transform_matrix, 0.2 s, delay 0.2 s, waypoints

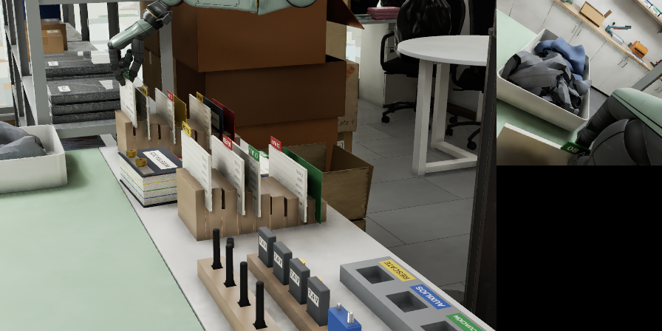R 911 135 218, 4 1 -100, 96 26 4, 0, tips 19 49 148, 23 66 150, 8 53 80, -14 49 72. Base. Camera 286 1945 583, 15 -94 -31, -99 -16 -1
matrix: -0.260 0.965 0.037 0.911 0.966 0.260 0.006 0.135 -0.004 0.037 -0.999 0.218; gripper: 0.000; thumb: 0.019 0.049 0.148; index: 0.023 0.066 0.150; middle: 0.008 0.053 0.080; ring: -0.014 0.049 0.072
base: 0.000 0.000 0.000

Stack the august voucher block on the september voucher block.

matrix: -0.261 0.965 0.035 0.911 0.965 0.261 0.007 0.134 -0.002 0.036 -0.999 0.223; thumb: 0.024 0.085 0.129; index: 0.029 0.031 0.130; middle: 0.008 0.054 0.076; ring: -0.014 0.051 0.069
